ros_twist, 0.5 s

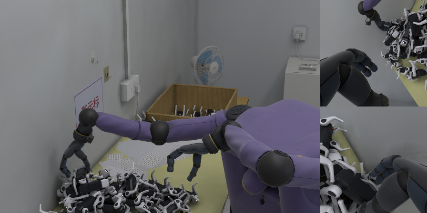R 675 -471 905, -23 13 -97, 89 -38 -26, 59, tips 17 3 106, 26 77 107, 7 77 107. L 475 -71 1022, 52 11 -84, -58 77 -26, 51, tips 17 -7 106, 26 -74 107, 7 -74 107. Camera 1238 1220 1778, -44 -83 -34, -88 48 -1

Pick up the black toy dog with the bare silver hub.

right_twist: {linear: {x: -0.002, y: 0.003, z: -0.013}, angular: {x: 0.00, y: 0.00, z: 0.00}}
right_gripper: {position: 0.039}
right_thumb: {thumb_x: 0.000, thumb_y: -0.005, thumb_z: 0.000}
right_index: {index_x: 0.000, index_y: -0.021, index_z: 0.000}
right_middle: {middle_x: 0.000, middle_y: -0.007, middle_z: -0.002}
left_twist: {linear: {x: 0.000, y: 0.000, z: 0.000}, angular: {x: 0.00, y: 0.00, z: 0.00}}
left_gripper: {position: 0.051}
left_thumb: {thumb_x: 0.000, thumb_y: 0.000, thumb_z: 0.000}
left_index: {index_x: 0.000, index_y: 0.000, index_z: 0.000}
left_middle: {middle_x: 0.000, middle_y: 0.000, middle_z: 0.000}
